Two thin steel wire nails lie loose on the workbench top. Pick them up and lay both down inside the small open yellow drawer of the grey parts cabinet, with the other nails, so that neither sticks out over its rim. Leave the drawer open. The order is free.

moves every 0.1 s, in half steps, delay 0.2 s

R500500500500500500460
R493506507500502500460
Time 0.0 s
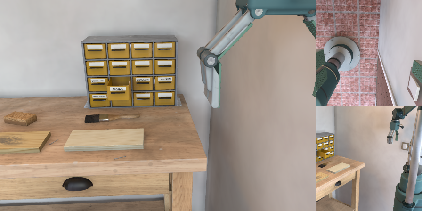C521 R539539354500600500600500504164e431408250

R481514519500506500460
R466526538500512500500
R452536554500516500500
R442544566500518502460
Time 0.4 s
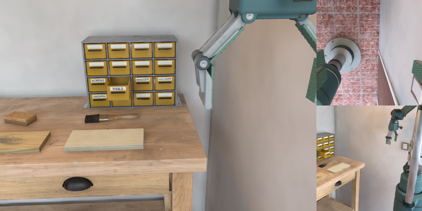C521 R535543359501600500600499498156e432408251

R436546569502520502460
R434546571503522504460
R434546571503522504460
R435548573505524503460
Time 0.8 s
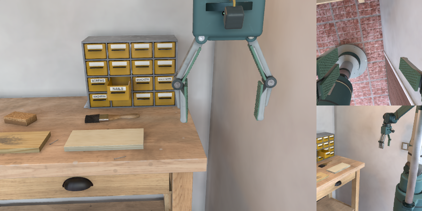C521 R521553373502600498598498483108e439408257

R432548572505526503460
R435546573503526504476
R433546574503528506500
R433546574505528505500
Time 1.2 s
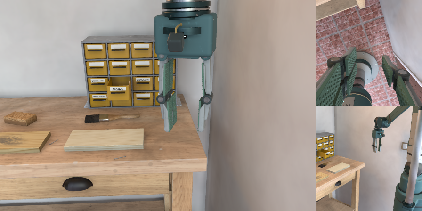C521 R507563389502600498593497464045e445408269

R435546573505528503500
R435546573503530504500
R435548573503530504500
R434550571503530504500
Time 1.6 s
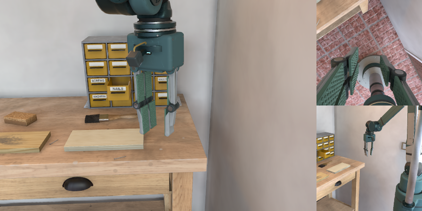C521 R492574405502600499583498444045e449410284

R436552571503532506500
R436552571505532505500
R436552571505532503500
R440552568503532504500
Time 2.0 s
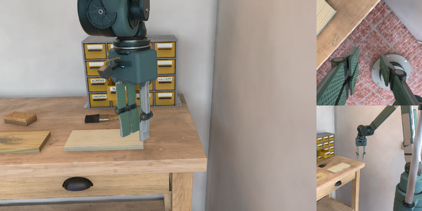C521 R478585421501600499567498426045e450414302

R444550566503532504500
R454540552503526504500
R467528536502516502500
R483516521502510502500
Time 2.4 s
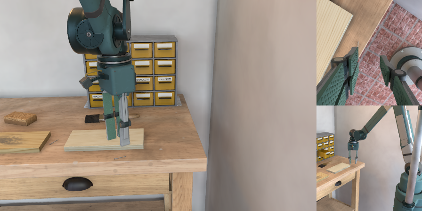C521 R466596435501600499548499412045e449420318

R493506509
hold
hold
R500502500500500502475
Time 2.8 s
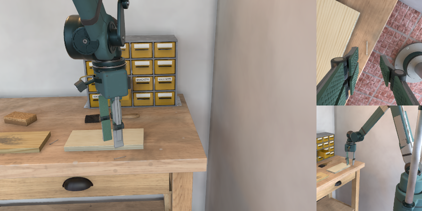C521 R464598437501600500544499410045e448421321

R500512502
R499526504
R499542504
R499552506
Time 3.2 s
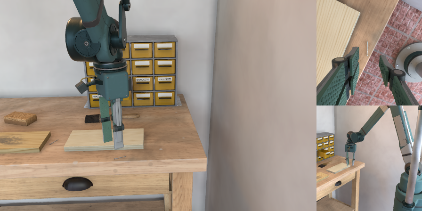C521 R464601438500600500544500410025e449422324

R499548506
R498538502
R500528500
R500520500
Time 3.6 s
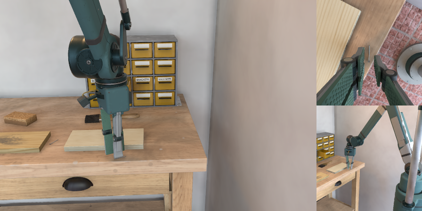C521 R463611439500600500544500410020e450427332

R500512500
R500508500500500500480
R500510500
R500512500
hold
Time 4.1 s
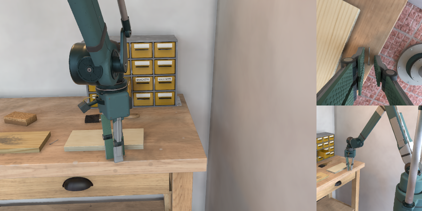C521 R463614439500600500544500410020e450428334

R498512502
hold
hold
R497494509
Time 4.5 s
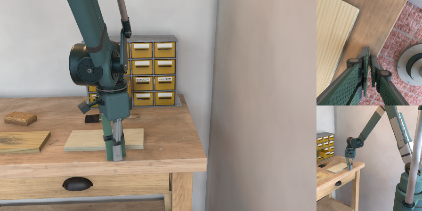C521 R463614438500600500544500410004e450428334

R496478513
R496474511500498500500
R495480509500496500500
R497486509500488500500
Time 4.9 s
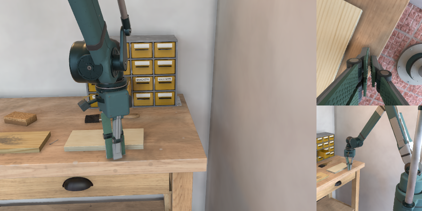C521 R463611440500600500544500410004e450427332

R497488507500478502500
R497488509500470502500
R498486511500466502500
R496484511500464502500
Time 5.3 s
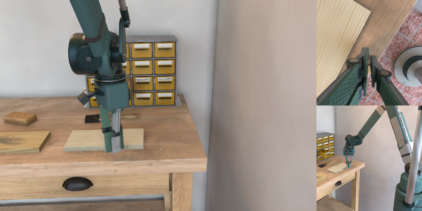C521 R462608442499600499555500417004e449426331

R494482513502464500500
R495480517502464500500
R495478519500464502500
R493476521500464502500
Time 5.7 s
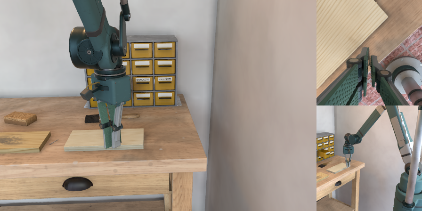C521 R461604445499600499576500435004e449426330

R492476524500464502500
R492476528500464502500
R493474532500464502500
R493476532500466500500
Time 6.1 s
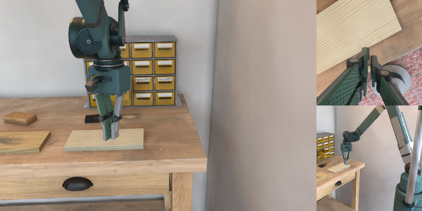C521 R459599450498600498591501459004e448426331

R495478529500468500500
R495480531502468502500
R495478531502466502500
R493478533500464502500
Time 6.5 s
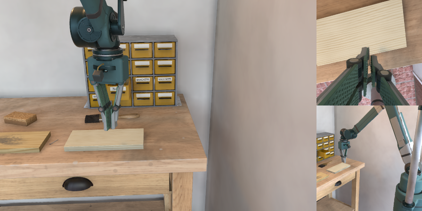C521 R458593457498600497599502485004e448427332

R494478535500464502500
R494478539502464502500
R494476539502464502500
R492476542502464502500
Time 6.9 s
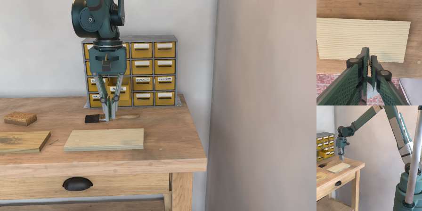C521 R457588464497600496599503513004e447429335

R493476544500464500500
R495478545500464500500
R497480543502464502500
R496480541502464502500
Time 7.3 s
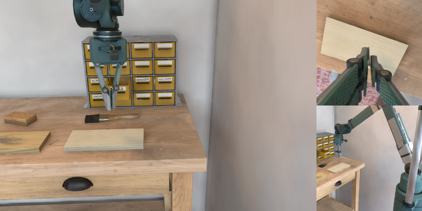C521 R455583474498600495592504540004e447432340

R496482541502464502500
R496484541502464502500
R498486541502464502500
R498490539502466502500
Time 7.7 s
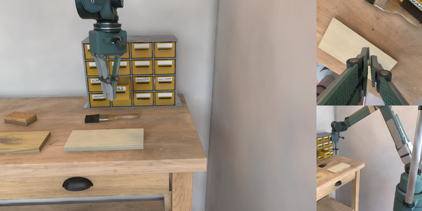C521 R455578483498600494577506564004e447435345

R497492535500468500500
R499492533502472500500
R499494535502478500500
R499492543502476502500
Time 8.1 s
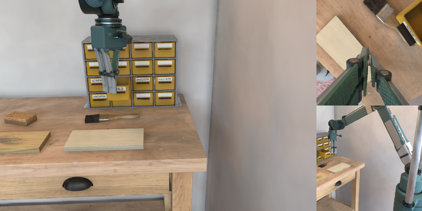C521 R454576492498600493557506582004e446439351

R499490557502470502500
R502492564500466502500
R503494568502464502500
R503498568502464502500
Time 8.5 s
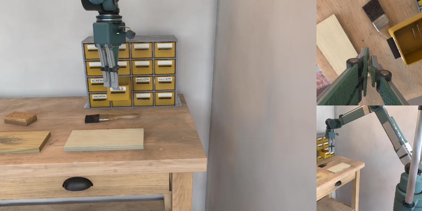C521 R454574502499600493539507592004e447446359

R503500566502464502500
R504504562504466501500
R505504556504470499500
R505502542504476499500
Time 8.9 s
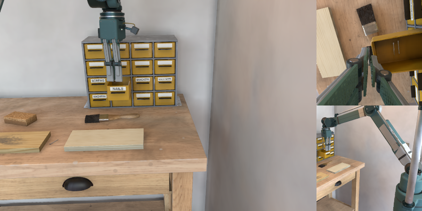C521 R455573517499600491511509599004e447457370

R502504528504484499500
R502502512
R501500504502498502500
hold
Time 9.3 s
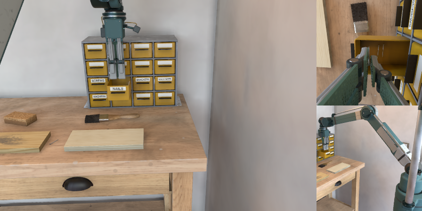C521 R456574526501600493496508600004e447462374

hold
R497512496
R497528492
R497542494
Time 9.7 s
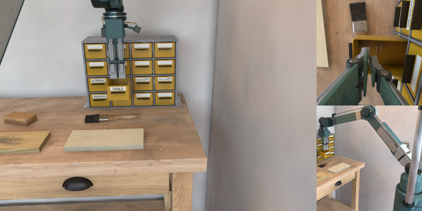C521 R456574526500600493495507600004e447462374

R499550496
R500552500
R500548500
R500536500
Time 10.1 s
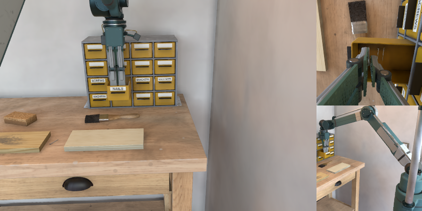C521 R456584524500600494495506600004e447464376

R500526500500500498510
R500516500500500498504
R500512500500500500500
hold
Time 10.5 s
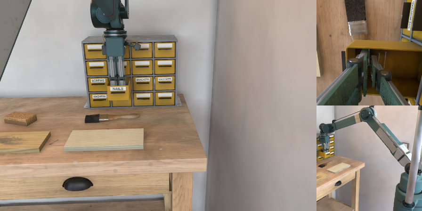C521 R455591525501600493495507600004e447466378

hold
hold
hold
hold
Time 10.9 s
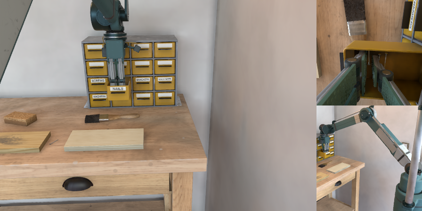C521 R456592524500600493495507600010e447466378

hold
R500482500
R500460500
R500436500
R498424498
R488434490
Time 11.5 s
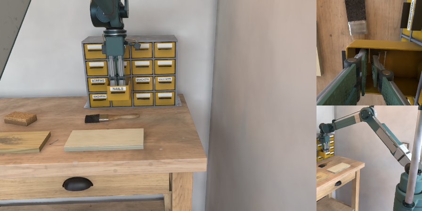C521 R456586525500600493495507600010e447464376

R479460483500500500522
R477482483500494500500
R479492485500488500500
R470498476500478502500
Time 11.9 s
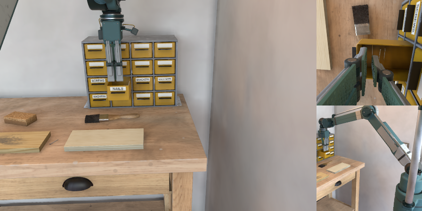C521 R452574522500600493495507600010e445458371

R454500463502470502500
R444504452502468502500
R441508449500470500500
R452508455500476500500
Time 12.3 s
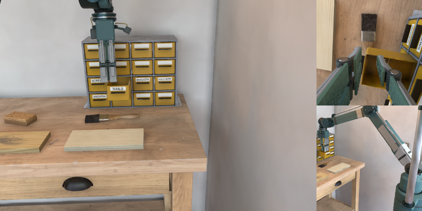C521 R444574516501600495476505597032e441451365

R458508462498478502500
R458512454498476502500
R446520442498470502500
R440526431500466502500
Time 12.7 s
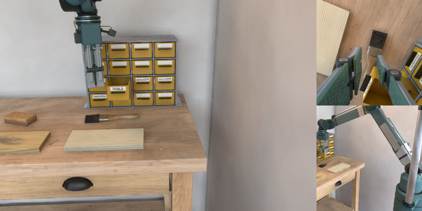C521 R434576506501600496458504591032e437444357

R444532428500464502500
R443536424498464502500
R448540427498466502500
R450544427498464502500
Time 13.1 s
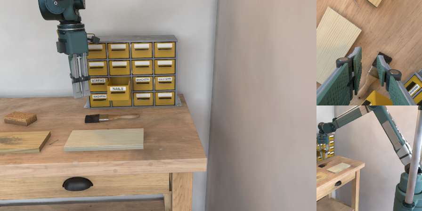C521 R421582490502600499435502576032e432437348

R452546425498464502500
R454546428498466502500
R459544436498468502500
R470534450498476502500
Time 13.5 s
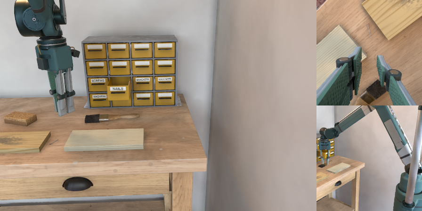C521 R410593474501600501417500556032e428433341

R479522469496486503500
R492510485496494501500
hold
R500500500
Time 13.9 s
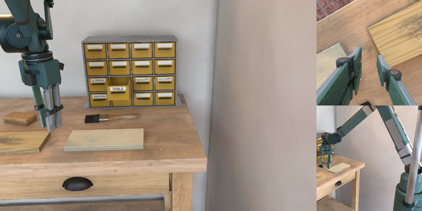C521 R404599464500600501409500542032e426432339

hold
R500504502498500500483
R506516511
R509530521
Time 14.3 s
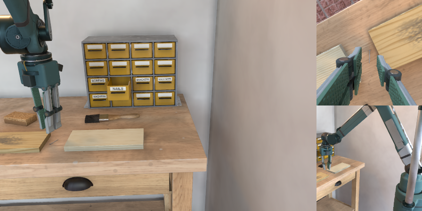C521 R404599464500600500409500542032e426432340

R510540523
R507544519
R504544510502500500500
R500536500
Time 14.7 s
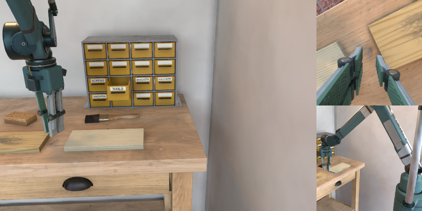C521 R405606468500600499409500542015e426437347

R494522491
R493512483
R493506479
R493504483
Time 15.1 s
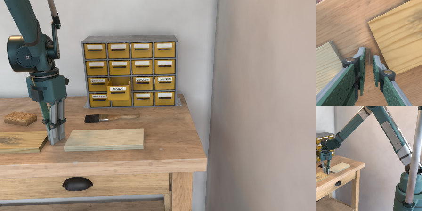C521 R405613468500600500409500542015e425439349

R494504491
R497506496500500500485
R498508498
R498512498
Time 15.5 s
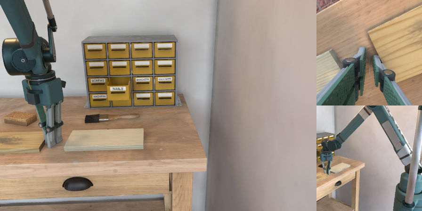C521 R404614465500600500409500542015e425438348

hold
hold
hold
R505494505
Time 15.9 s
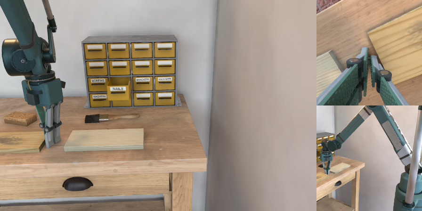C521 R404614464500600500409500542004e425438348

R508478511
R512466514
R513466518500502500500
R513470518500508500500
R513470518500516500500
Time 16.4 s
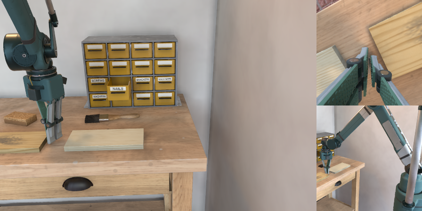C521 R406609467500600500409500542004e426437347

R523458527500524500500
R531442542500530500500
R540432550500532500500
R546430558502532498500
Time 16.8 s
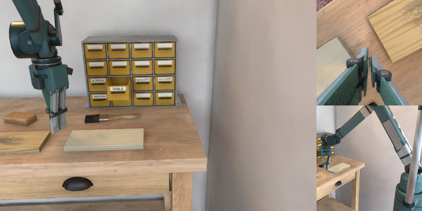C521 R410600472500600499416501555004e429436346

R548432561502532498500
R551438565502532498500
R555444566502534500500
R555450568502534500500
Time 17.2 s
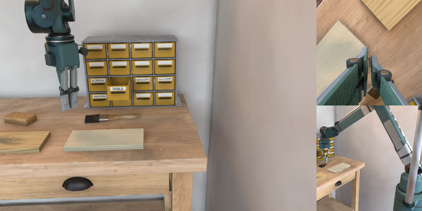C521 R420585485500600497432502574004e433437348

R557462568504534497500
R557474566504532497500
R552484559504528497500
R545494552502526498500
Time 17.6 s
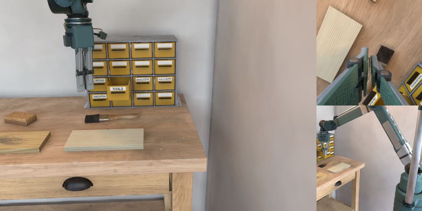C521 R432574500500600497454503589004e438442355

R550500557502528498500
R559506567502530500500
R560512569502530500500
R557514564504530497500
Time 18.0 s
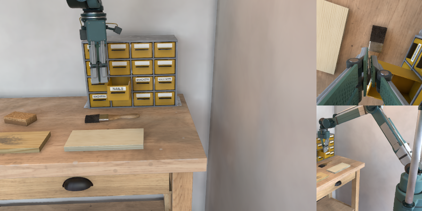C521 R444573513500600496474504596004e443451364

R544514550504524497500
R529512532504516497500
R515506516
hold
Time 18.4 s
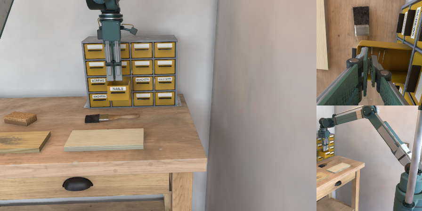C521 R454576525500600496494504600004e447460373

hold
R498500500500500500500
R500502500
R500516500
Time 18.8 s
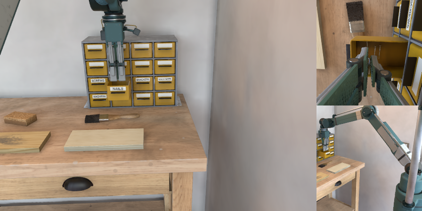C521 R456576526501600497495503600004e447460373

R500534498
R498548498
R500554498
R500546500
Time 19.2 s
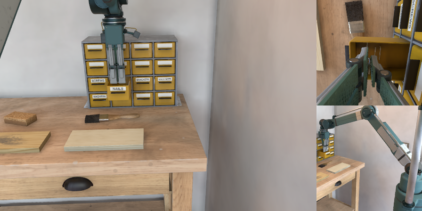C521 R455581526500600497495503600004e447462374

R500532500500500500510
R500518500500500500504
R500510500
R500506500
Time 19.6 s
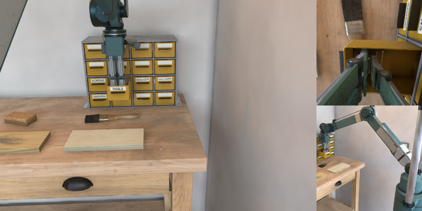C521 R455590526500600497495503600004e447464376

hold
R500500500
hold
hold
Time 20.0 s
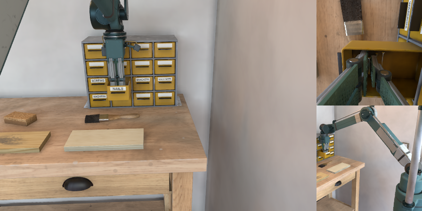C521 R455591526500600497495503600004e447464376

hold
hold
hold
R500486500
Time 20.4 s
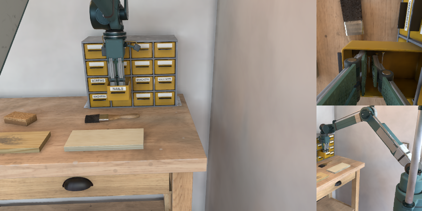C521 R455591526500600497495503600010e447464376

R500468500
R500446500
R500432500
R499422496
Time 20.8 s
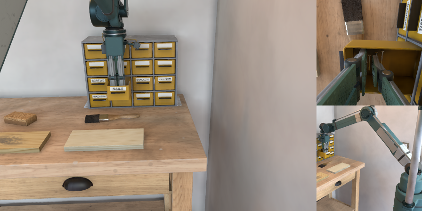C521 R455586526500600497495503600010e447462375

R501416492500500500540
R501414480502500500540
R503418465502500500540
R503426457504500501540
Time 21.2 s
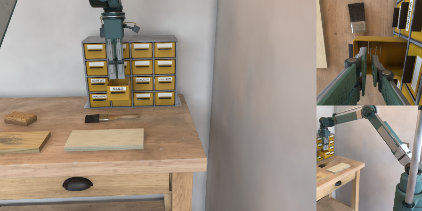C521 R455569524500600497495503600010e447456369

R503440457504500501540
R501456465502500500535
R499472478502500500500
R500488490
